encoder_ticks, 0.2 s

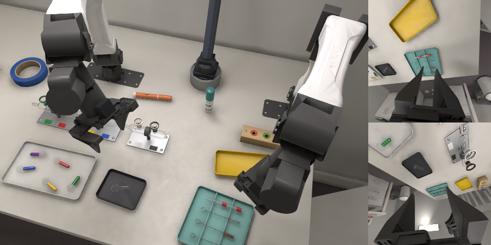R joints 20 6 91 62 68 -45, 380 -145 157, 18 46 -87, -93 35 0, 75. L joints 11 18 80 75 78 -21, 390 218 135, 7 -22 -97, 54 83 -15, 28. Camera 715 130 776, -56 -16 -81, -27 96 0
2280,2114,3089,2755,2826,1537,75,2169,2251,2959,2906,2936,1808,28

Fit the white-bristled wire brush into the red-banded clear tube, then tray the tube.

2311,2160,3036,2766,2801,1508,75,2223,2263,2950,2912,2952,1620,28
